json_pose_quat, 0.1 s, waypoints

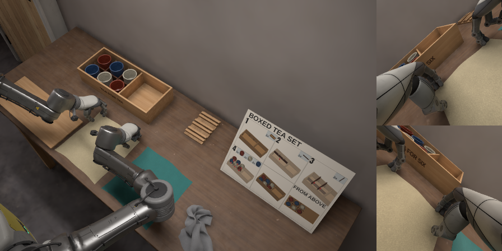R 644 40 18, 3 0 -100, 98 19 3, 35, tips 14 25 134, 25 77 135, 7 76 135, -11 43 71. L 639 253 18, 3 0 -100, -99 16 -3, 36, tips 14 -24 134, 26 -77 135, 7 -77 135, -11 -44 71. Base. Camera 220 -686 1300, 42 38 -83, 65 -76 -2
{"right": {"position": [0.644, 0.040, 0.018], "rotation": [0.009, 0.637, 0.770, 0.009], "gripper": 0.035, "thumb": [0.014, 0.025, 0.134], "index": [0.025, 0.077, 0.135], "middle": [0.007, 0.076, 0.135], "ring": [-0.011, 0.043, 0.071]}, "left": {"position": [0.639, 0.253, 0.018], "rotation": [0.011, -0.647, 0.763, -0.008], "gripper": 0.036, "thumb": [0.014, -0.024, 0.134], "index": [0.026, -0.077, 0.135], "middle": [0.007, -0.077, 0.135], "ring": [-0.011, -0.044, 0.071]}, "base": [0.000, 0.000, 0.000]}

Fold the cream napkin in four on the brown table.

{"right": {"position": [0.644, 0.040, 0.016], "rotation": [0.008, 0.640, 0.768, 0.012], "thumb": [0.015, 0.025, 0.134], "index": [0.025, 0.076, 0.135]}, "left": {"position": [0.640, 0.253, 0.015], "rotation": [0.008, -0.650, 0.760, -0.013], "ring": [-0.011, -0.043, 0.070]}, "base": [0.000, -0.001, 0.000]}
